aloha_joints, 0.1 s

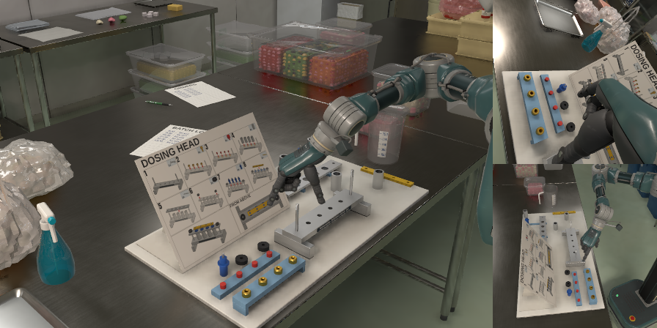R joints 81 56 -91 124 54 -59 49, 489 -91 218, -1 0 -100, 89 46 0, 72, tips 15 -12 123, 15 105 124, 6 43 75, -10 40 66, -21 39 59. Torso joints 775. Base. Camera 117 928 861, 39 -80 -45, -90 -43 -1
[1.415, 0.985, -1.593, 2.159, 0.949, -1.024, 0.851, 0.75, 0.015, -0.012, 0.123, 0.015, 0.105, 0.124, 0.006, 0.043, 0.075, -0.010, 0.040, 0.066, -0.021, 0.039, 0.059, 0.775, 0.000, 0.000, 0.000]

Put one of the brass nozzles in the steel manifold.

[1.401, 0.984, -1.597, 2.156, 0.930, -1.016, 0.856, 0.66, 0.015, -0.006, 0.124, 0.015, 0.094, 0.126, 0.006, 0.044, 0.075, -0.010, 0.040, 0.066, -0.021, 0.039, 0.060, 0.775, 0.000, 0.000, 0.000]
